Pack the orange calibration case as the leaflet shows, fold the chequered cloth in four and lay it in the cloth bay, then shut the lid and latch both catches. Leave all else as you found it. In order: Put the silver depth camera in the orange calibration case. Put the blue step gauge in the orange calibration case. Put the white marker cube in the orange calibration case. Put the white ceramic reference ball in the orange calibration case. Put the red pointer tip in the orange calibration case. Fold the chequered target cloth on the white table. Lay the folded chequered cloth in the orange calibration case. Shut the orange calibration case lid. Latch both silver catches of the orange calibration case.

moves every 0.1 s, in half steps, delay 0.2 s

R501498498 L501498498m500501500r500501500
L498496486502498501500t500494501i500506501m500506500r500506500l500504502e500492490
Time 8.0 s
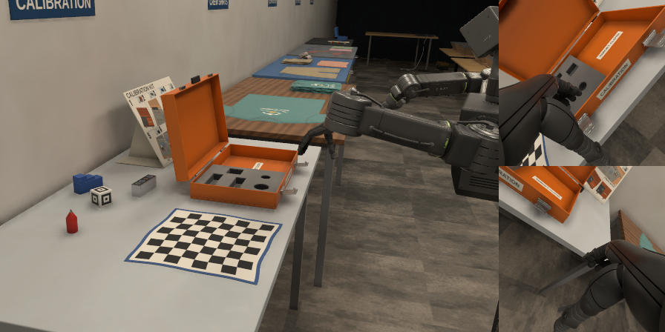C519 R621616692500600500410500544080t513490603i518589604m503590605r489590602l476588586e717566683 L559616618500600500590500456081t513510603i518411604m503410605r489410602l476412586e563565533

L491494466502496504500t500489501i500511501m500512500r500512500l500509504e502476474
L480490433503492510500t500492501i500512501m500512500r500512500e506452445
L466486401502486514500t500495500i500504500m500505500r500505500e514430421
L460482376503484517500t500497500r500503500l500503502e524418403
L455480362503480517500t500489501i500504500m500502500e534414393
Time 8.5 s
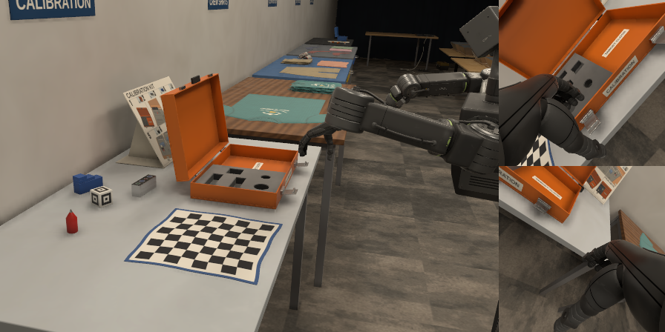C519 R620616692500600500410500544080t513490603i518589604m503590605r489590602l476588586e717566683 L556615610496600501591504459065t513501605i518423606m503423605r490422602l476421590e563559526

L452480356504480518500t500498500i500502500e537432386
L451480354504480518500t500490500i500505500m500503500l501501500e536464377
L451480354503480520500t501480498i500510500m500507500e534492373
L451480354501478518500t500503500i500499500m500501500e535516369
L452480356501478518500m500499500l500500501e539530370
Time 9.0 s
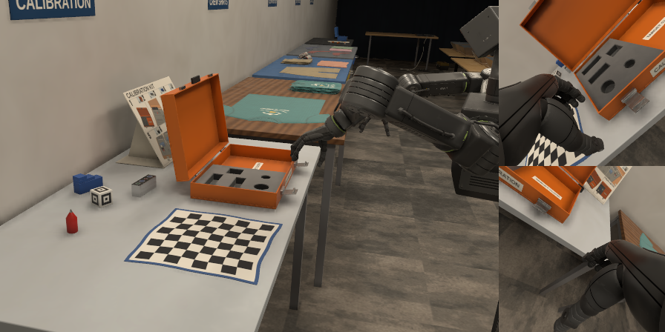C519 R621616692500600500410500544080t513490603i518589604m503590605r489590602l476588586e717566683 L547611584483599503594517471049t513488605i518428606m503426605r490423602l477423591e569548503

L452482356503478520500l500499500e546542370
L452482356503480520500m500498500l500500501e553562368
L452482356503480520500
L451482354503480520500
L451482354503478520500
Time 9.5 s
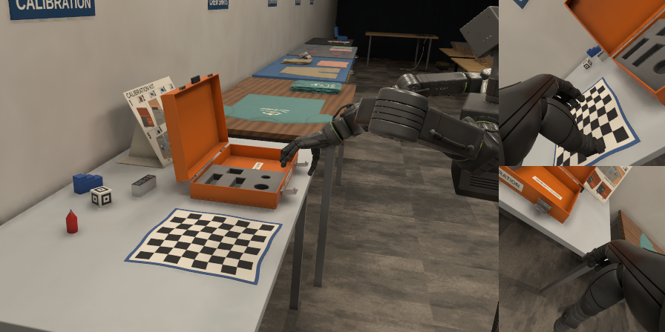C519 R620616692500600500410500544080t513490603i518589604m503590605r489590602l476588586e717566683 L537607556471596503594529485060t513497605i518424606m503425605r490423602l477423591e578557477

L451482357503478520500
L453482358503478520500
L458484372501480518500
L467488393501484516500
L477492426
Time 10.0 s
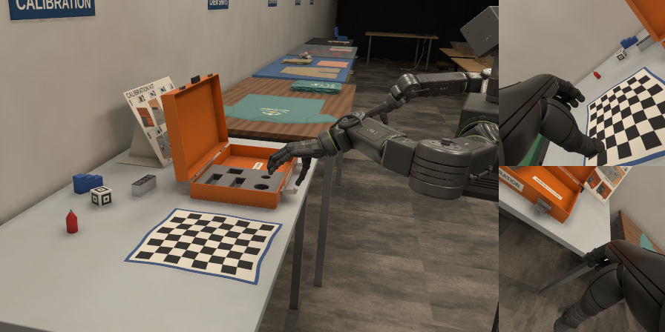C519 R620616691500600500410500544080t513490603i518589604m503590605r489590602l476588586e717566684 L526604529459591500591541499060t513497605i518424606m503425605r490423602l477423591e594576457

L486494458500494507500
hold
hold
hold
hold
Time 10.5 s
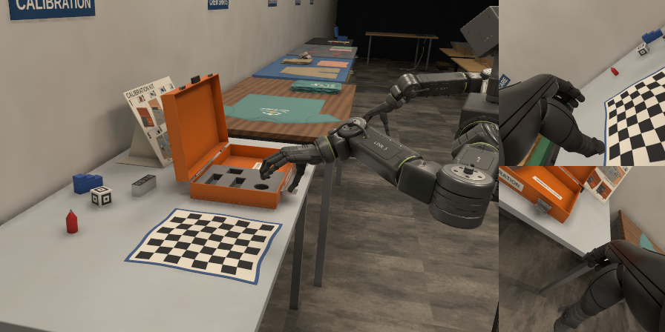C519 R620616691500600500410500544080t513490603i518589604m503590605r489590602l476588586e717566684 L523602520454589499589546503060t513497605i518424606m503425605r490423602l477423591e600582454

hold
L503500500
L503498500
hold
L504498498
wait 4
R501496498 L502494501
R501484498e500486500 L502484501e497482500
R501468498e500470500 L501468498e499466502
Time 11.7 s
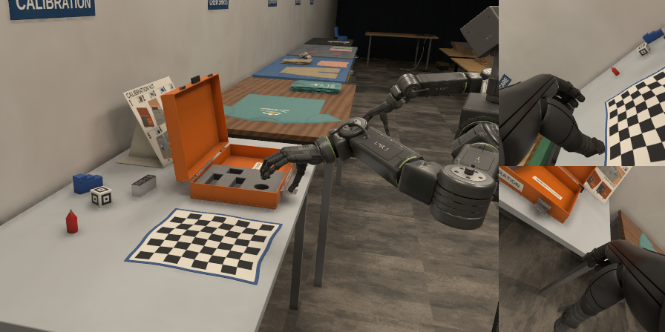C519 R620616691500600500410500544080t513490603i518589604m503590605r489590602l476588586e717566684 L523602520454589498589546503060t513497605i518424606m503425605r490423602l477423591e600582454

R503450500e500454500 L501450498e499454502
R503438500e500448500 L501438498e499446502
R503434500e500446500 L503434500e497444500
R501436498e500446500 L503436500e499442502
R501444498e500448500 L503444500e500444500
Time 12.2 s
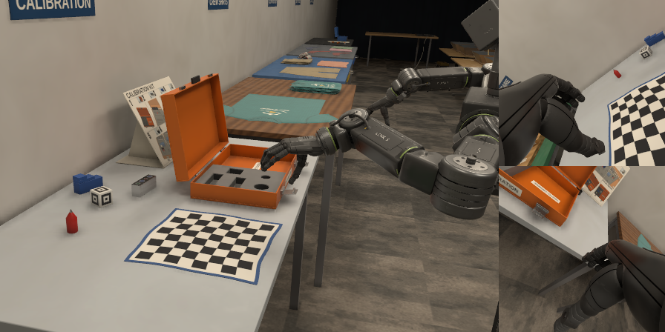C519 R620608691500600500410500544080t513490603i518589604m503590605r489590602l476588586e717558683 L523595520454589499589546503060t513497605i518424606m503425605r490423602l477423591e600574454

R501448498e500450500 L501448498e500448500
R503452500e500452500 L501452498e500452500
R503452500e500454500 L501452498e499454502
R503454500e500454500 L501454498e500454500
R501454498e499454502 L501454498e500454500
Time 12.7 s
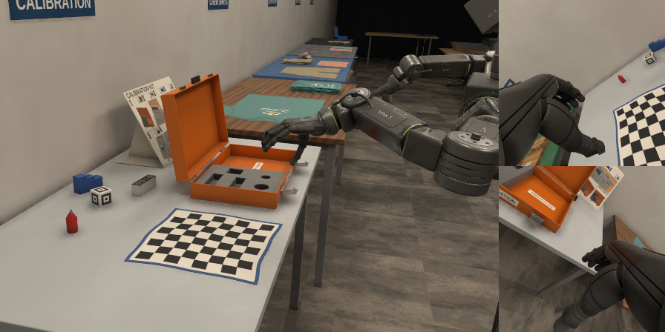C519 R620597691500600500410500544080t513490603i518589604m503590605r489590602l476588586e717548683 L523584520454589499589546503060t513497605i518424606m503425605r490423602l477423591e600564454

R501452498e499454502 L503452500e500452500
R501450498e499452502 L503450500e500450500
R503450500e500450500 L503450500e500448500
R503460500e499450502 L501460498e500450500
R503474500 L501474498e500464500
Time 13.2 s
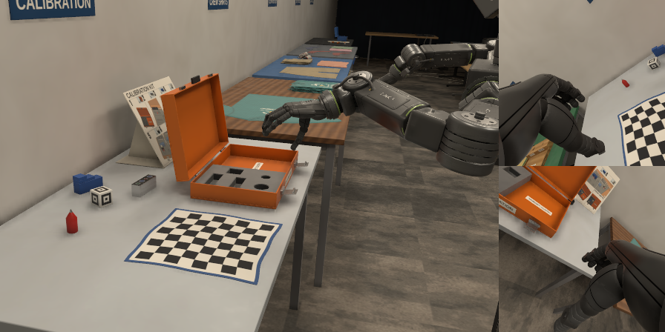C519 R620588691500600500410500544080t513490603i518589604m503590605r489590602l476588586e717539683 L523575520454589498589546503060t513497605i518424606m503425605r490423602l477423591e600555454

hold
hold
hold
L503498500
hold
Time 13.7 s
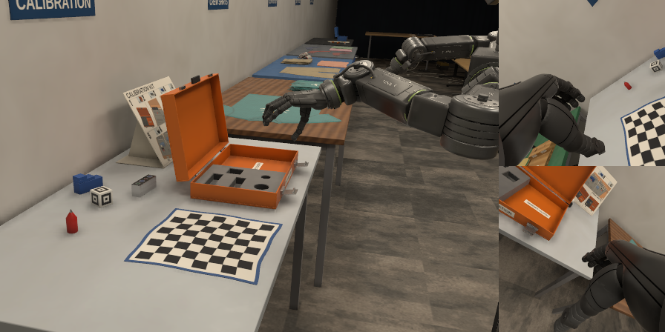C519 R620584691500600500410500544080t513490603i518589604m503590605r489590602l476588586e717535684 L523571520454589498589546503060t513497605i518424606m503425605r490423602l477423591e600550454

hold
R501498496499500502500
R494500488491504506500
R484502471472510514500
R468500449449520525500
R452494427422532535500
R435480410395544542500
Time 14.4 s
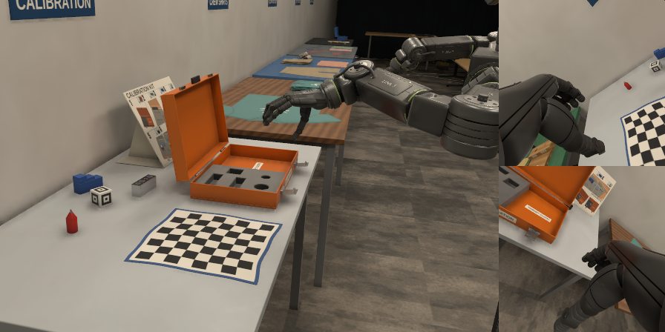C519 R618584688494599489412500548080t513490603i518589604m503590605r489590602l476588586e717535684 L523571520454589498589546503060t513497605i518424606m503425605r490423602l477423591e600550454

R421460402365554545500
R411434405337566546500
R404410424311576544500
R405392457287584537500
R409388502265588528500
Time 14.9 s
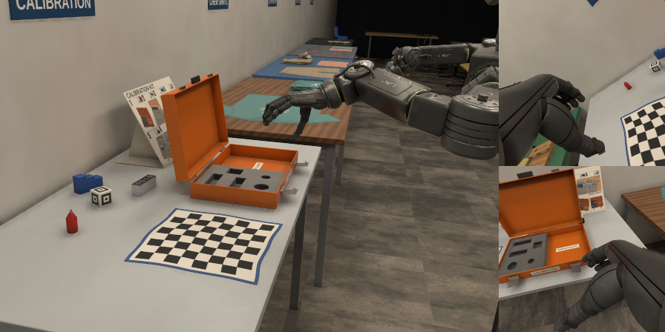C519 R601575668454551427430530565080t513490603i518589604m503590605r489590602l476588586e714542686 L523571520454589498589546503060t513497605i518424606m503425605r490423602l477423591e600550454

R416406550249590521500
R427442593237590513500
R438494621231588508500e449550515
R454554630233588505500e443544513
R472608619242588503500e444540511
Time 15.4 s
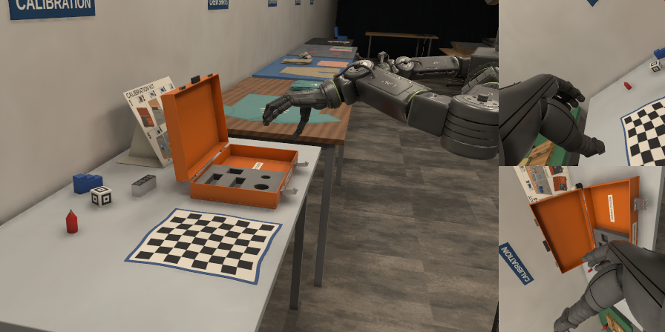C519 R584555678418444487444583491080t513490603i518589604m503590605r489590602l476588586e707554689 L523571520454589498589546503060t513497605i518424606m503425605r490423602l477423591e600550454

R492652591256592501500e441536509
R512678558275596498500e442532507
R527686525300598494500e444528506
R541678495328598490500e445522504
R549658474356594486500e449520502
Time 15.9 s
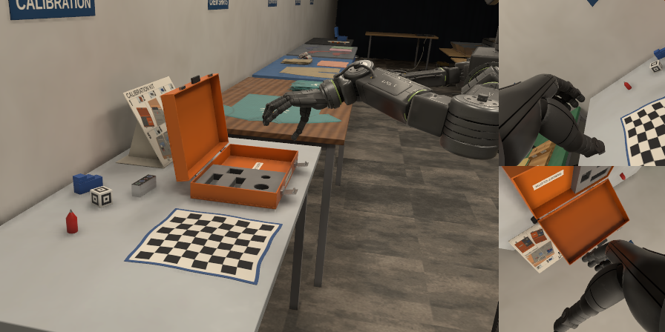C519 R582584699448517584417512446080t513490603i518589604m503590605r489590602l476588586e696560691 L523571520454589498589546503060t513497605i518424606m503425605r490423602l477423591e600550454

R551632461383588483500e453512503
R549604457409576482500e459508502
R543576462435560484500e467506501
R533550472457542488500e476504499
R521528481476526492500
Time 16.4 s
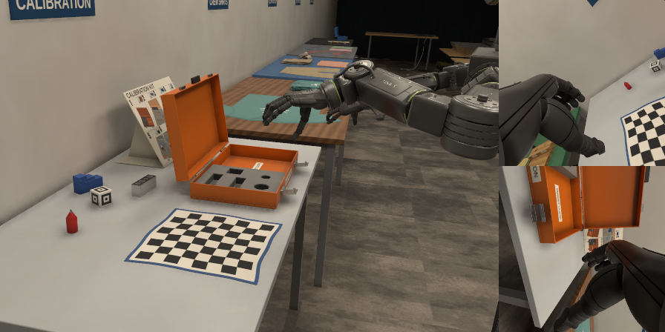C519 R592611692496581559400496499080t513490603i518589604m503590605r489590602l476588586e687563691 L523571520454589498589546503060t513497605i518424606m503425605r490423602l477423591e600550454

hold
hold
hold
hold
hold
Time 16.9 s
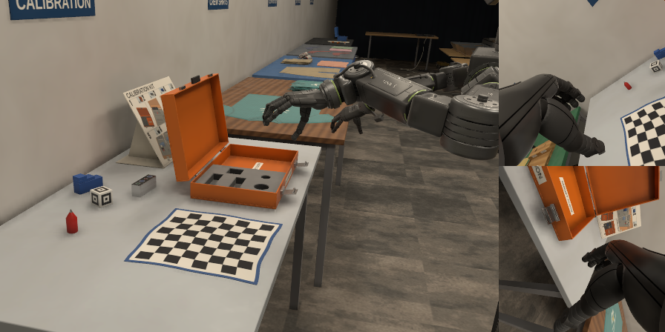C519 R595615690505587550401500511080t513490603i518589604m503590605r489590602l476588586e686563691 L523571520454589499589546503060t513497605i518424606m503425605r490423602l477423591e600550454

hold
hold
R503498500
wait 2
L506502512499504494500
L509506529498508489500
L512514554498514479500
L514520575497520470500
L518524590496524465500
L521526600495528464500
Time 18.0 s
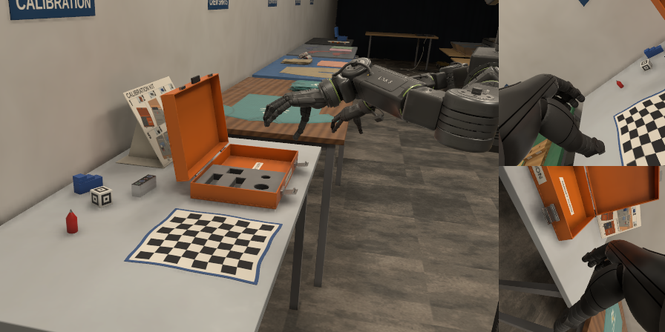C519 R595615690505586550401500511080t513490603i518589604m503590605r489590602l476588586e686563691 L525573526462593500593537497060t513497605i518424606m503424605r490423602l477423591e595546456

L526530603496530462500
L530530607495532464500
L539534608495532466500
L550534611495534469500
L559536606496534475500
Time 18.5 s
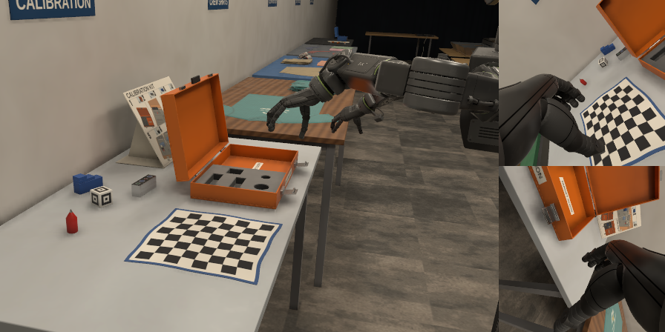C519 R595615690505586550401500511080t513490603i518589604m503590605r489590602l476588586e686563691 L530579546486599501596514477060t513497605i518424606m503424605r490423602l477423591e583534468

L565534597499534482500
L571534589499532487500e463478560
L574534585500532493500
L579534581501532496500
L582534581500532497500
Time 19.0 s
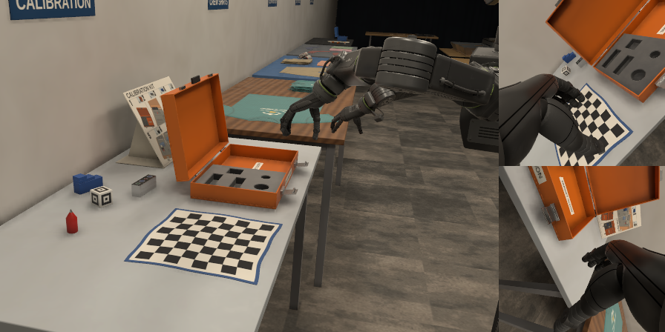C519 R595615690505587550401500511080t513490603i518589604m503590605r489590602l476588586e686563691 L542586566499600500590501456060t513497605i518424606m503424605r490423602l477423591e574528481

L583532579501532498500
L585532577500530500500e467494575
L585532577501530498500e469494579
L581532575501530498500e471498583
L571528565503526500500e477502575
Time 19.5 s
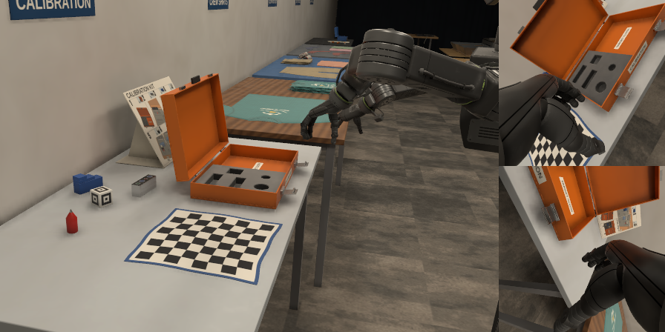C519 R595615690505587550401500511080t513490603i518589604m503590605r489590602l476588586e686563691 L558593581500600499579500439060t513497605i518424606m503424605r490423602l477423591e568527495

L559522551502522501500
L539514531
hold
hold
L503500500501502498500
